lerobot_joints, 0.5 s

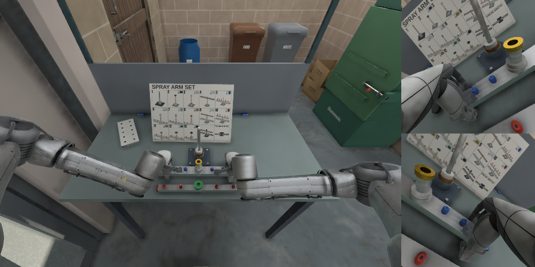R joints 45 47 -83 120 11 -78 95, 546 -131 10, 0 0 -100, 100 -1 0, 35, tips 13 15 127, 16 87 128, 7 47 79, -11 44 69. L joints 67 50 -109 121 14 -68 116, 550 135 20, 0 -1 -100, -100 0 0, 36, tips 13 -14 134, 16 -87 136, 7 -47 79, -11 -44 69. Torso joints 780. Base. Head -1 45. Camera 137 -1 662, 71 -1 -71, -1 -100 0
{"right_j1.pos": 45.2, "right_j2.pos": 47.1, "right_j3.pos": -83.4, "right_j4.pos": 119.7, "right_j5.pos": 11.2, "right_j6.pos": -77.5, "right_j7.pos": 95.3, "right_grip.pos": 34, "right_thumb_x.pos": 13.5, "right_thumb_y.pos": 15.3, "right_thumb_z.pos": 126.7, "right_index_x.pos": 16.2, "right_index_y.pos": 86.6, "right_index_z.pos": 127.6, "right_middle_x.pos": 6.7, "right_middle_y.pos": 47.1, "right_middle_z.pos": 78.6, "right_ring_x.pos": -10.7, "right_ring_y.pos": 44.0, "right_ring_z.pos": 69.3, "left_j1.pos": 67.1, "left_j2.pos": 50.2, "left_j3.pos": -108.9, "left_j4.pos": 120.9, "left_j5.pos": 13.9, "left_j6.pos": -68.2, "left_j7.pos": 115.5, "left_grip.pos": 35, "left_thumb_x.pos": 12.7, "left_thumb_y.pos": -14.5, "left_thumb_z.pos": 134.0, "left_index_x.pos": 16.3, "left_index_y.pos": -86.8, "left_index_z.pos": 135.7, "left_middle_x.pos": 6.6, "left_middle_y.pos": -46.7, "left_middle_z.pos": 78.9, "left_ring_x.pos": -10.6, "left_ring_y.pos": -44.5, "left_ring_z.pos": 69.3, "t1.pos": 780.3, "forward.pos": 0.0, "left.pos": 0.0, "turn_left.pos": 0.0, "pan.pos": -0.7, "tilt.pos": 44.6}

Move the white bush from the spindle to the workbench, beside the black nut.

{"right_j1.pos": 47.6, "right_j2.pos": 51.6, "right_j3.pos": -79.5, "right_j4.pos": 124.4, "right_j5.pos": 16.3, "right_j6.pos": -76.5, "right_j7.pos": 96.4, "right_grip.pos": 34, "right_thumb_x.pos": 13.4, "right_thumb_y.pos": 15.1, "right_thumb_z.pos": 126.0, "right_index_x.pos": 16.2, "right_index_y.pos": 87.1, "right_index_z.pos": 127.7, "right_middle_x.pos": 6.7, "right_middle_y.pos": 47.2, "right_middle_z.pos": 79.7, "right_ring_x.pos": -10.8, "right_ring_y.pos": 43.4, "right_ring_z.pos": 70.6, "left_j1.pos": 71.4, "left_j2.pos": 51.7, "left_j3.pos": -105.7, "left_j4.pos": 122.9, "left_j5.pos": 18.7, "left_j6.pos": -66.5, "left_j7.pos": 116.9, "left_grip.pos": 30, "left_thumb_x.pos": 12.7, "left_thumb_y.pos": -16.0, "left_thumb_z.pos": 134.0, "left_index_x.pos": 16.3, "left_index_y.pos": -82.6, "left_index_z.pos": 135.7, "left_middle_x.pos": 6.6, "left_middle_y.pos": -46.8, "left_middle_z.pos": 80.2, "left_ring_x.pos": -10.9, "left_ring_y.pos": -43.8, "left_ring_z.pos": 70.4, "t1.pos": 779.6, "forward.pos": 0.0, "left.pos": 0.0, "turn_left.pos": 0.0, "pan.pos": -0.7, "tilt.pos": 44.6}
